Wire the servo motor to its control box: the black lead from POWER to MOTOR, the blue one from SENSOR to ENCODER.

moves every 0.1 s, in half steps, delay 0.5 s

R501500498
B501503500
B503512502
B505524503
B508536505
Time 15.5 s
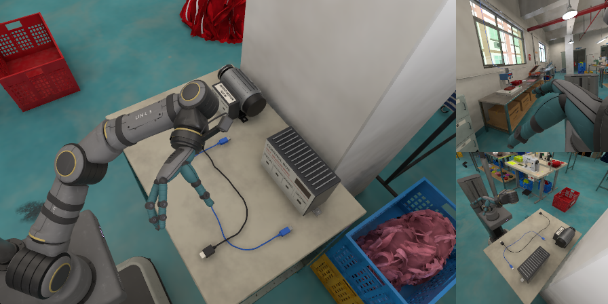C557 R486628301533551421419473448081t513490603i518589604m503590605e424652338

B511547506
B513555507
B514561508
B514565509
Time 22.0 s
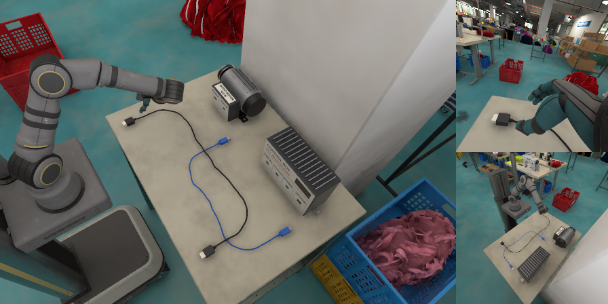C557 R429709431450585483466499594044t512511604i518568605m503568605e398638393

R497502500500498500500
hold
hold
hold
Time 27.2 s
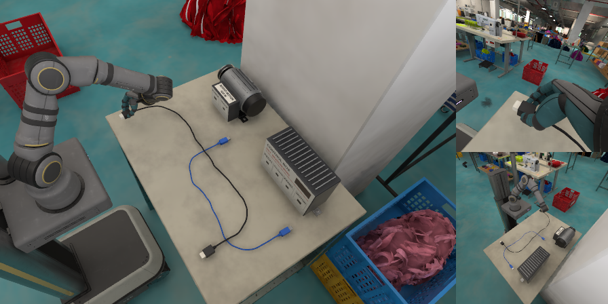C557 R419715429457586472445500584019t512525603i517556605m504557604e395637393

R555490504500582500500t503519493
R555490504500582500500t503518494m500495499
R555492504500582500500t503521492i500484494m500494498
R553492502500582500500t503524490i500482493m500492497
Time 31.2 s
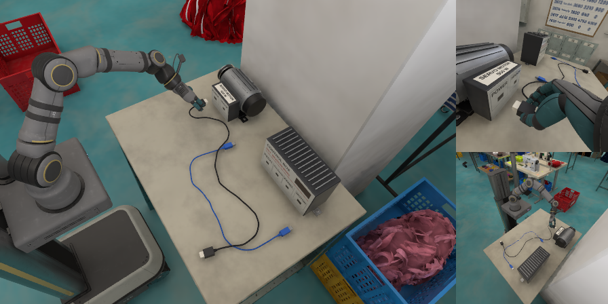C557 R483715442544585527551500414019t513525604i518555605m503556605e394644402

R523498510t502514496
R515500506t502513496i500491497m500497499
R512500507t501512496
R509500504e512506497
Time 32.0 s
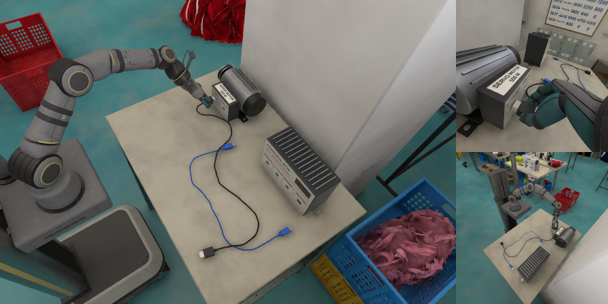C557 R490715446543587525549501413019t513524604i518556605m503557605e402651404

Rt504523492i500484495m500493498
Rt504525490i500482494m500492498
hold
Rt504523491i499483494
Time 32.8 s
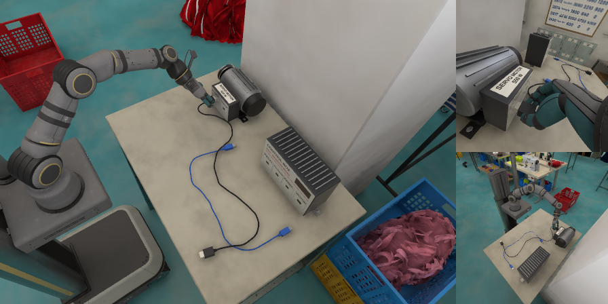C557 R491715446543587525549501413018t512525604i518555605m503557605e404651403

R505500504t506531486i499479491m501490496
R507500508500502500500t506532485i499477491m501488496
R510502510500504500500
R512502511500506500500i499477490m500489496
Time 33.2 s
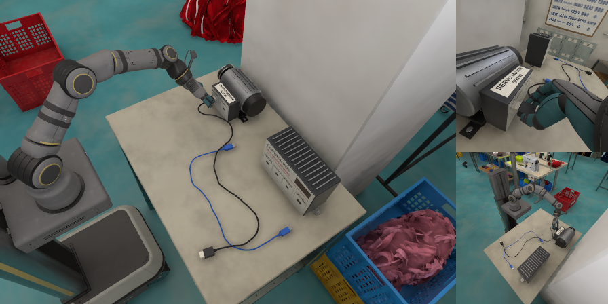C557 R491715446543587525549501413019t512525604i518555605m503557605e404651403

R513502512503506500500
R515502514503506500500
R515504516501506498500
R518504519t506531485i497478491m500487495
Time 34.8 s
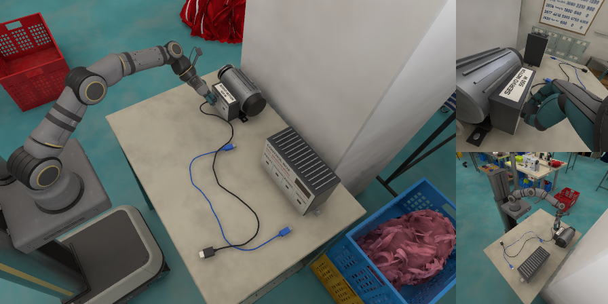C557 R494715449544587522543501410017t506527603i514556605m503558606e409658405

R501502498500496500500t508531486m501487495
hold
hold
hold
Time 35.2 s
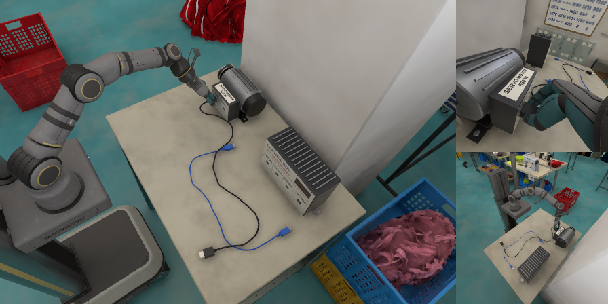C557 R494715448544586525548501412018t508526603i514556605m503557606e407655404

hold
R501502498t506532485
hold
hold
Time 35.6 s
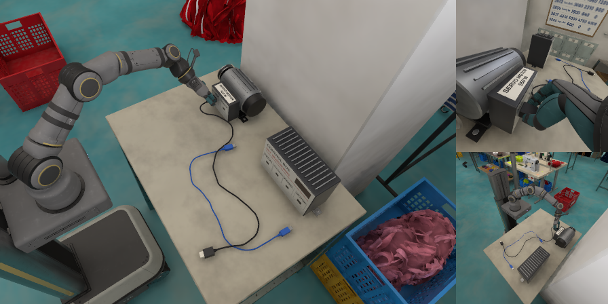C557 R494715448544586525549501413018t509526604i514556605m504557605e407654403

hold
Rt503517494i502488497m500494498
Rt500501500i500499500m500499500
Rt500499500i499501500m500501500
Rt500499500i499502500m500502500
Rt500499500i499502500m500502500
Rt500498500i500502500m500503500
Rt502490500i501508500m500507500
Rt503487500i502510500m500509499
Rt503490500i502507499m500506499
Ri502503500
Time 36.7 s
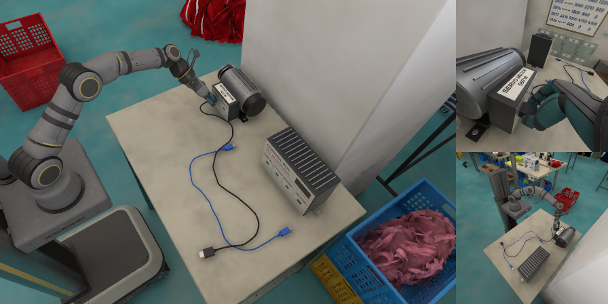C557 R494715448544586525549501413023t509523604i514558605m504559606e407654403

Rt501499500
Ri501500500
hold
Rt501500500
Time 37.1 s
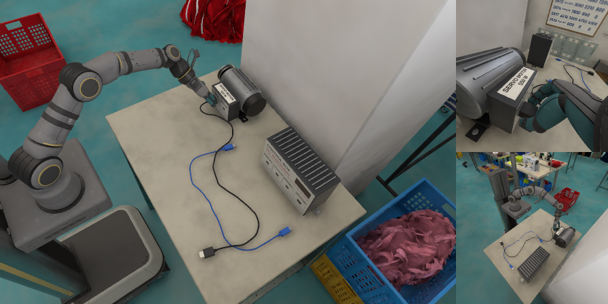C557 R494715448544586525549501413037t510515604i515565606m504565606e407654403

R497492498
R490482493
R475468484
R454452471
R440448460
R437454458
R448466463
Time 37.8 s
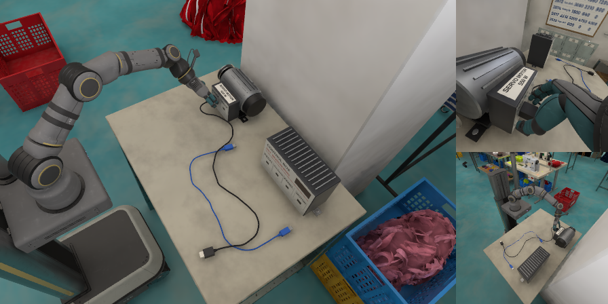C557 R494715448544586525549501413044t512511604i517567605m503568605e407653403

R462476474
R476482482
hold
hold
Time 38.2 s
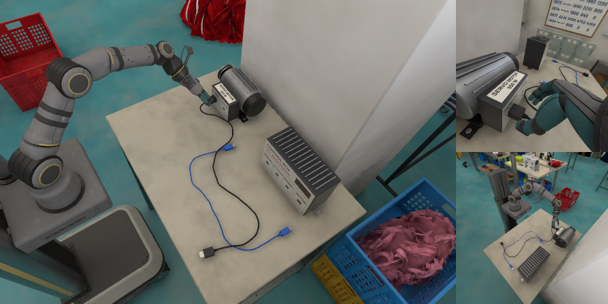C557 R486708443544586526550501413044t513511604i517567605m503568605e400642397

R498498499
hold
hold
hold
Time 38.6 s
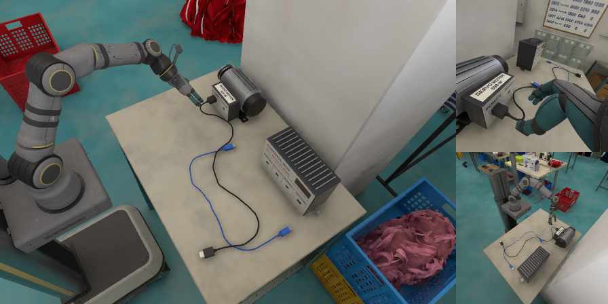C557 R480704439544586526550501413044t513511604i517567605m503568605e396638393

hold
B500493500
B500481500
B500466500
B499454501
B499444501
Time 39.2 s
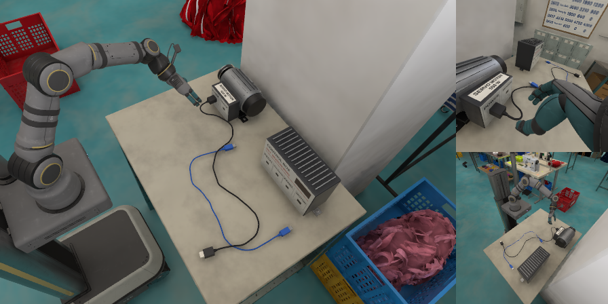C557 R479703439544586525549501413044t513511604i517567605m503568605e396637393

B499438500
B500436500
B500436501
B499440501
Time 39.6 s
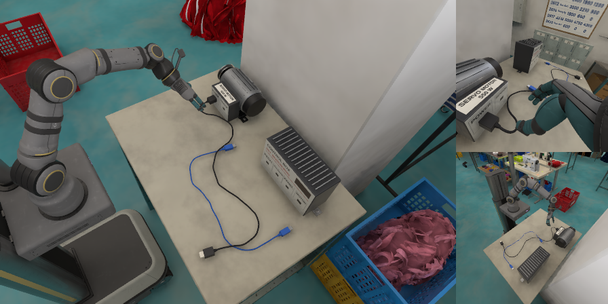C557 R486703429544586525549501413044t513511604i517567605m503568605e403637382

B499448500
B499458500
B500471501
B500485501
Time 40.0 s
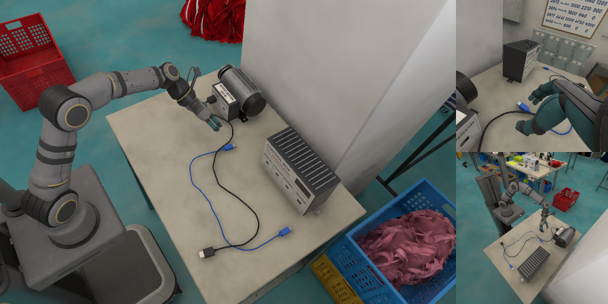C557 R499703410544586525550501413044t513511604i517567605m503568605e413637366

hold
hold
hold
hold
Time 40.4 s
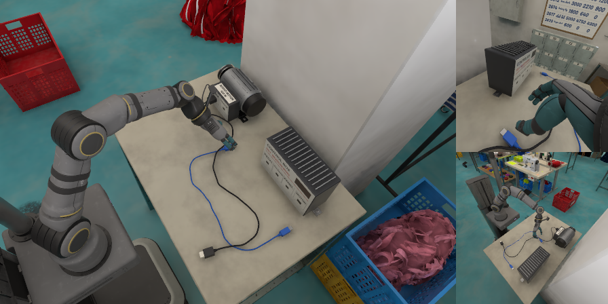C557 R510703393543586526550501413044t513511604i517567605m503568605e426637348

R502498484504486495500
R499498469507470490500
R497496445512450484500
R495496431516436482500
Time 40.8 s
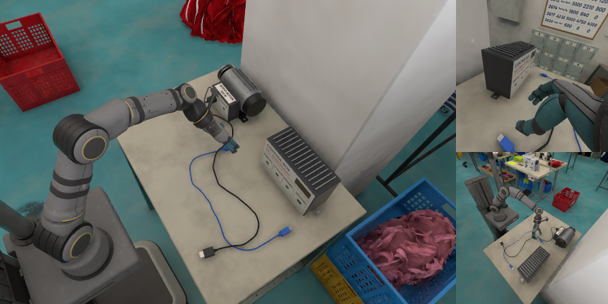C557 R511703391543586526550501413044t513511604i517567605m503568605e428637345

R494500428516434485500
R494502435517436488500
R494502445514444491500
R494502458512456494500
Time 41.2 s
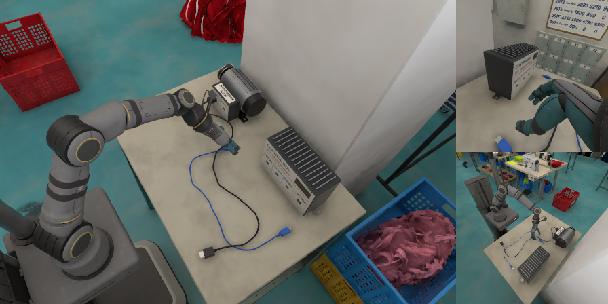C557 R511703388544583534561500421044t513511604i517567605m504568605e424632339

R495504466507466498500
R498502476506474499500
R500502477506478499500
R501500478506480499500
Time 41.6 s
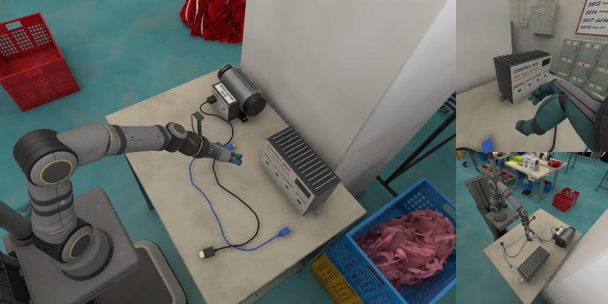C557 R510702379536576554583500445044t513511604i517567605m504568605e420626326

R501502478504480498500
R503500480504480498500
R501500478505478496500
R501500476507474498500
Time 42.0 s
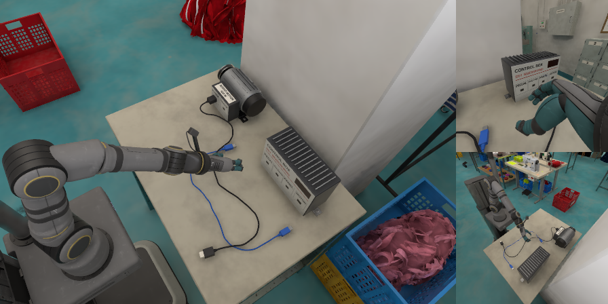C557 R509702373526572564593500462044t513511604i517567605m504568605e418624319

R498502473507468500500
R497502470506464502500
R497504468506464502500
R499504459507456500500
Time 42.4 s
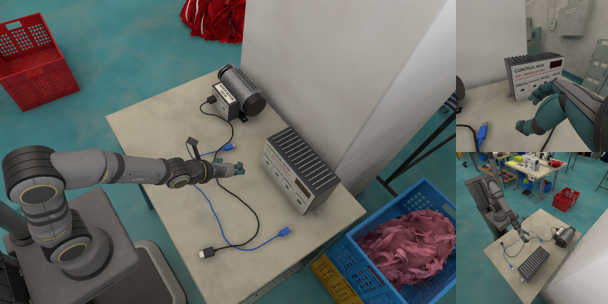C557 R509703370519571568596500473044t513511604i517567605m504568605e419624316

R500506447509440502500
R501506433508426503500
R500510424505418504500
R498512420500416503500
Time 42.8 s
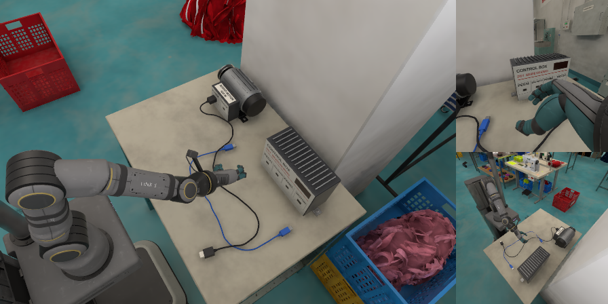C557 R509702365506567574600500492044t513511604i517567605m504568605e421624313

R498512420499414502500
R498514423497414498500
R497514425494416495500
R496516426492416491500
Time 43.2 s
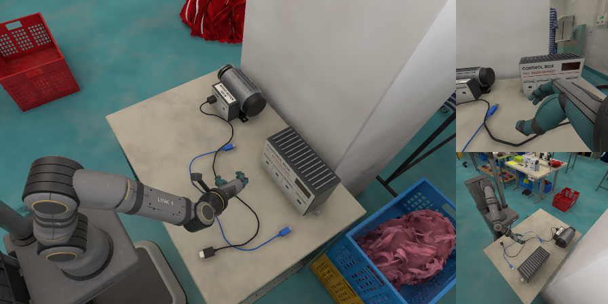C557 R508703355478564573596500529044t513511604i517567605m504568605e432628311

R493516430490418487500
R492518431492418484500e558560484
R489520432493418480500
R489522432495418476500
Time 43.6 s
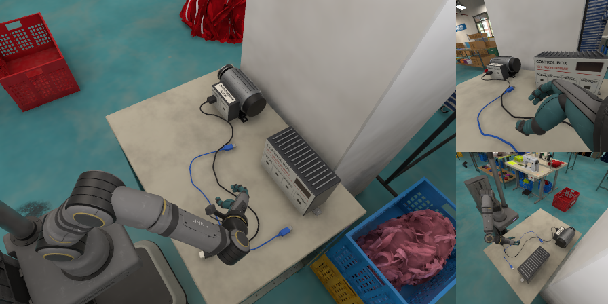C557 R507705344450565557575500566044t513511604i517567605m504568605e444634309

R488524430497420475500
R486524436498426476500
R487524445500436477500
R488520456502448481500
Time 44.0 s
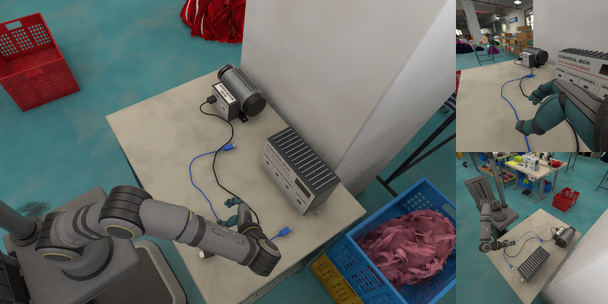C557 R505708331435572525536500593044t513511604i517567605m504568605e456644307

R491514468502462487500
R496508479502474491500
R497504490
R498502496
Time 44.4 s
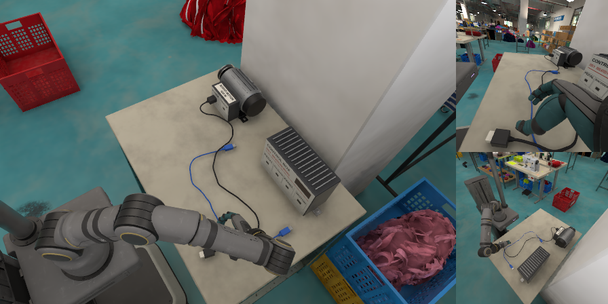C557 R503713317443582493488500599044t513511604i517567605m504568605e462652306

R498502499500498500500
hold
hold
hold
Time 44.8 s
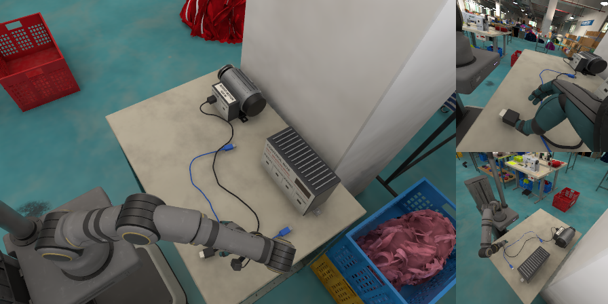C557 R502715312450586485471500596044t513511604i517567605m504568605e462652306

hold
R492510497t500502500i500499500
R484522495500498500500t501510500i500494500m500497500
R479536494t500503500i500498500m500499500
R476544495t500511499i500493500m500496500
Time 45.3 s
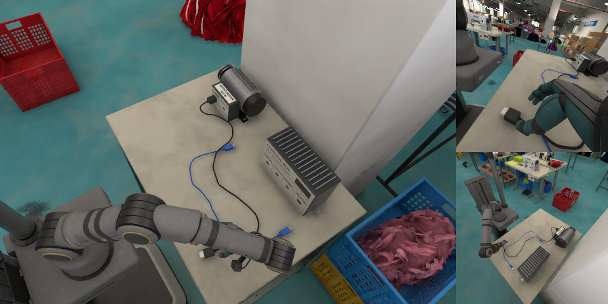C557 R502715312451586484470500595044t513511604i517567605m504568605e462652306

R478544496t499497500i500502500m500499500
R479536494
R484526495m500501500
R488516496500498497500
hold
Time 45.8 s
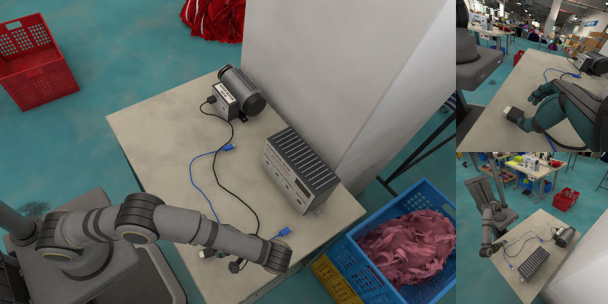C557 R500718311451586484469500595036t513516604i517564605m504566605e462652307

hold
R498502499500500500500
hold
hold
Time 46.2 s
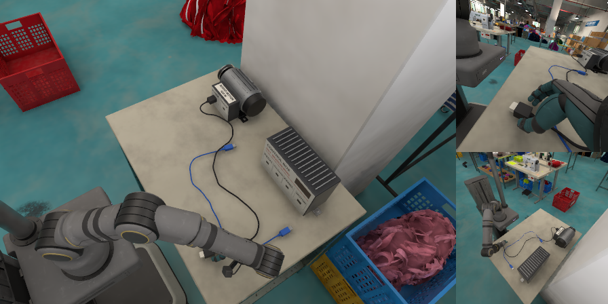C557 R496725310451586484469500595039t512514604i517566605m504565605e461651307

Rt501506500i500495500m500495500
Rt501511500i500489500m500490500
Rt501504500i500498500m500499500
Rt501514497i500492498m500496499
Rt502525491i500484495m500492498
Rt503531487i500479493m500489497
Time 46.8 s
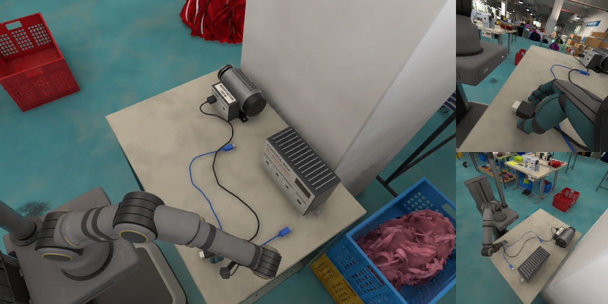C557 R495726310452586484468500595039t512514604i517566605m504565605e461651307

Rt502521492i500484495m500493498
Rt502518493i499486496
R502494501
R500484500t502519493e495494494
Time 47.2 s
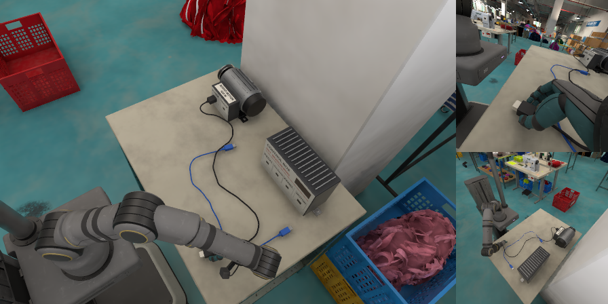C557 R495726310452586484468500595021t513525603i517558605m504559604e461651307

R500470500e490488493
R500456500
R500452503
R499458502
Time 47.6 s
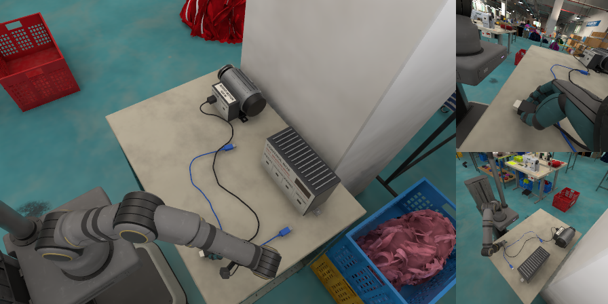C557 R495726310452586484468500595019t513526603i518557605m504558604e461651307

R500468500
R500478500
hold
hold
